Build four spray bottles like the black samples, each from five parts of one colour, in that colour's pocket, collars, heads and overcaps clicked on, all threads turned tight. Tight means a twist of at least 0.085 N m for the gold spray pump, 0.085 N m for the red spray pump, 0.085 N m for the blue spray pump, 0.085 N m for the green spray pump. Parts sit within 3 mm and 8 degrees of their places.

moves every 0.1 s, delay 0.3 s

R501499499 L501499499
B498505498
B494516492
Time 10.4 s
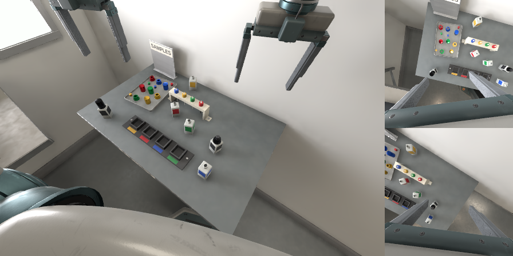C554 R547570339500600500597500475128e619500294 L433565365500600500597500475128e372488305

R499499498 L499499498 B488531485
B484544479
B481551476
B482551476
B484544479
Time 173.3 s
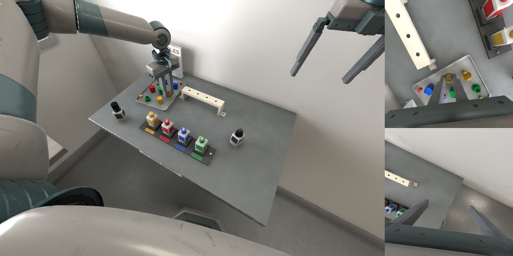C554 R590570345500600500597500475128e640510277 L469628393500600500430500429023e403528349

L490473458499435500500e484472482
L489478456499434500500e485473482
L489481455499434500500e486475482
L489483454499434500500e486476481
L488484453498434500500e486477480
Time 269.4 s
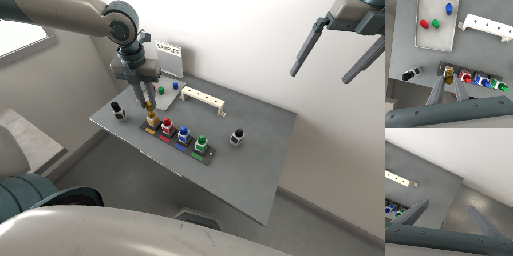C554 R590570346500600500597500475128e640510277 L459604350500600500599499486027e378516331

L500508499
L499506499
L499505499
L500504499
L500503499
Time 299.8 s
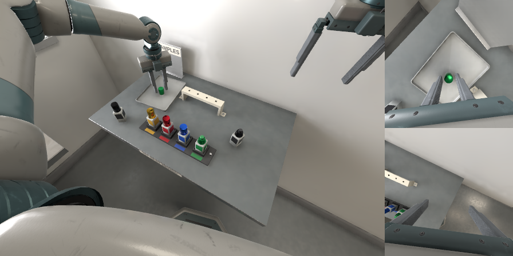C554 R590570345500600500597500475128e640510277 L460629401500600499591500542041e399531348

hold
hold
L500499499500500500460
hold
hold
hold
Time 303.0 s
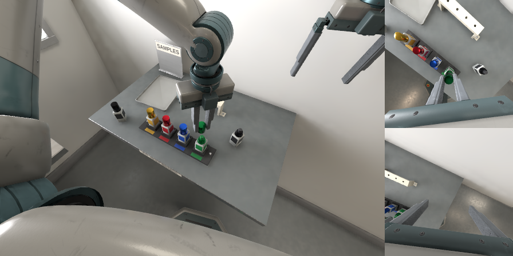C554 R590570346500600500597500475128e639510277 L506601322499600500596501529027e432498345

hold
L499500499
hold
hold
hold
hold
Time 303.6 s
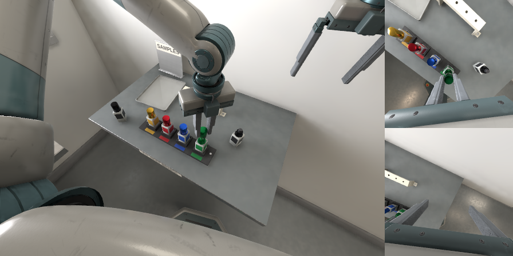C554 R590570346500600500597500475128e639510277 L507604320500600500596500529027e435500346

hold
L498499499
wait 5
L499502500
L498505500
L498509499
L498512499
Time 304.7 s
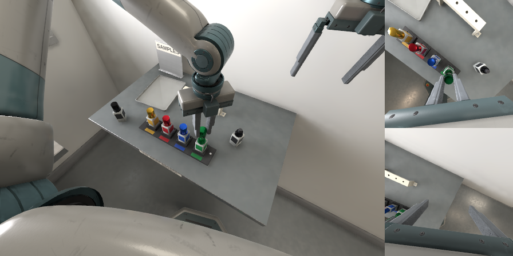C554 R590570346500600500597500475128e639510277 L506604320500600500596500529027e434500346

L498511499
L499509499
L499506499
L499505499
L499504499
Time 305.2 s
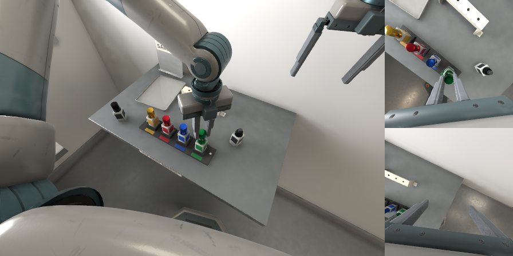C554 R590570346500600500597500475128e639510277 L506608321500600500596500529027e435503347

L499504499
hold
hold
hold
hold
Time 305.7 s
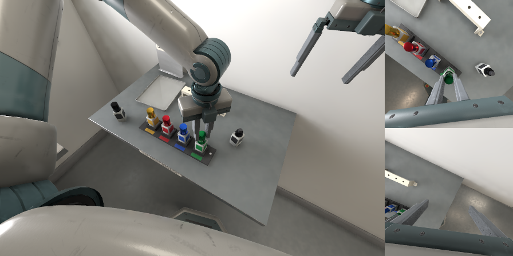C554 R590570346500600500597500475128e639510277 L506610321500600500596500529027e436504348

L499502499
L499506499e502504502
L499509499e503504502
L499510500
L499509499
L499509499
hold
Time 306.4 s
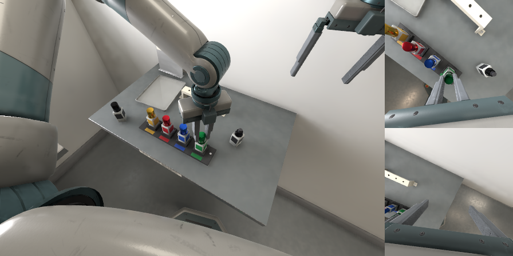C554 R590570346500600500597500475128e639510277 L506612321500600500596500529027e437505349

hold
L498504500
L498501500
L498497500
L498494499
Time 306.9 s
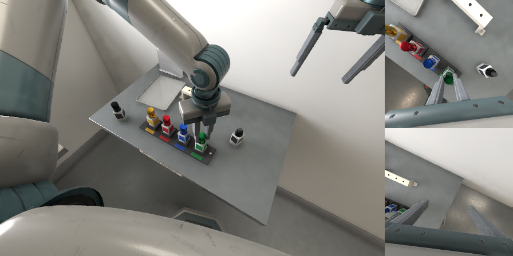C554 R590570346500600500597500475128e640510278 L506613321500600500596500528027e438505349

L499493499
hold
hold
hold
hold
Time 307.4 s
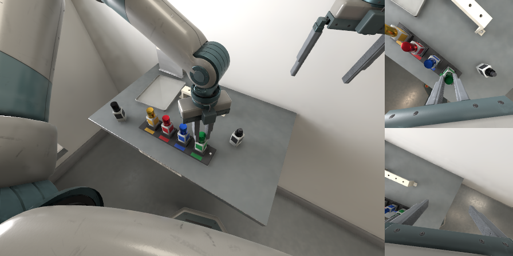C554 R590570346500600500597500475128e639509277 L506612320500600500596500529027e436505348

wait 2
L498502499
L498505499
hold
L499503499500500500511
hold
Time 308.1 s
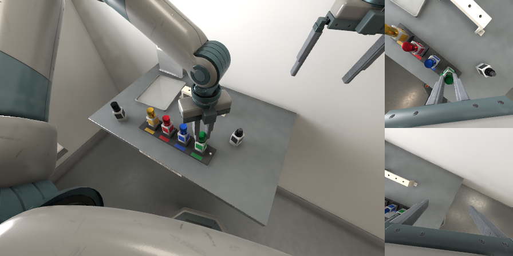C554 R590570346500600500597500475128e639509277 L506612321500600500596500529027e437504348

L499500499
hold
L499499499
L499493499
L499485499500500500540
L499469499500500500540
